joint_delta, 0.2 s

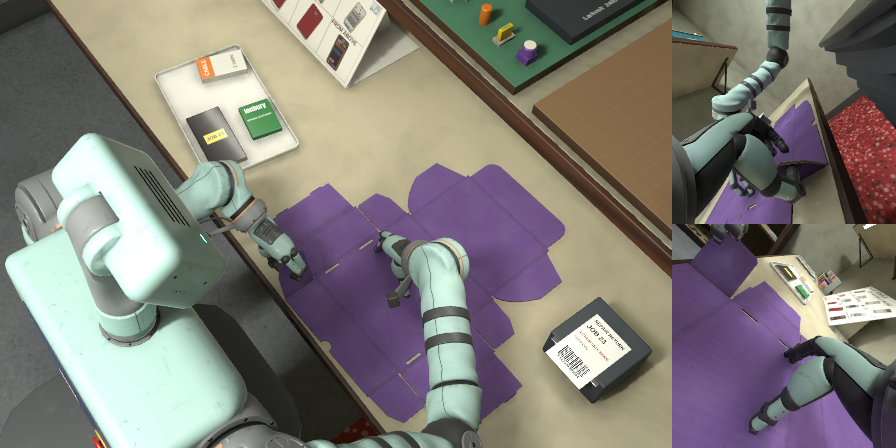R joints 52 22 -53 82 86 -68 -9, 462 40 12, 1 4 -100, 16 99 4, 81, tips 13 -10 103, 18 89 104, 3 90 105. L joints -6 16 -4 128 97 -96 -25, 302 115 49, 12 -39 -91, -26 88 -41, 14, tips 13 -14 91, 15 -46 92, 5 -37 63. Torso joints 296. Base. Camera -35 -471 1312, 31 42 -85, 81 -59 0

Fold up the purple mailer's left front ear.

R494496498489496507492491t505506502m500500501 L500502502498504500498498t501496499i500503498m500500499 B500500500
